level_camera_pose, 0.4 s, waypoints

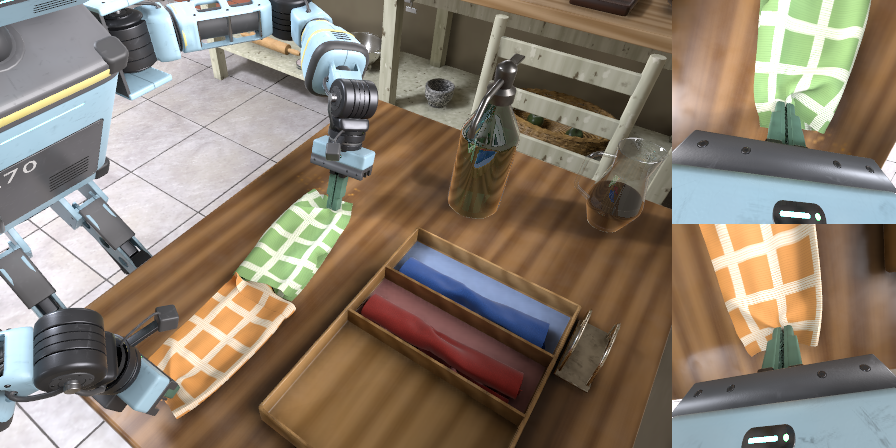R -246 669 338, 20 94 27, 81 0 -59, 3. L -7 669 726, -17 94 -30, -86 1 51, 1. Base. Camera 1446, 0 71 71, 100 0 0
R439667335520594527581500441003 L498667432483594470414501551001 B500500500

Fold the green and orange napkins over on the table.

R439667335519595526581500441006 L498667432483594472414500551000
